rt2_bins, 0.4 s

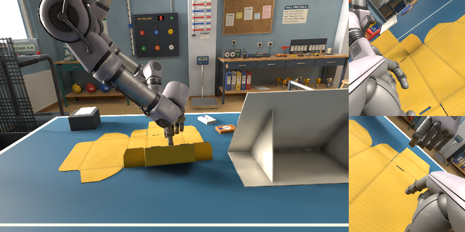R 85 -66 51, 0 0 -100, 14 99 0, 71, tips 15 -12 123, 26 105 125, 5 43 74, -11 40 66, -27 38 59. L 53 118 86, -1 -7 -100, 14 99 -7, 22, tips 16 -20 109, 23 -71 109, 5 -43 73, -11 -40 66, -27 -38 59. Base. Camera -50 -731 401, 21 91 -35, 97 -24 -4

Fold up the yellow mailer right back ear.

0 128 128 105 128 128 128 67 128 128 128 128 128 128 128 128 128 128 128 128 128 128 128 107 157 122 119 129 129 185 128 127 128 128 128 128 128 128 128 128 127 128 128 128 128 128 128 128
